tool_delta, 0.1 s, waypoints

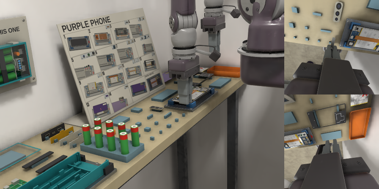R 246 266 1289, 1 100 0, 55 0 83, 12. L 101 341 980, -1 100 0, 57 1 82, 8. Base. Camera 394, -2 31 95, 100 7 0

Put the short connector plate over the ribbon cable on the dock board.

R500499500500500501500 L514539503499500502497 B500500500
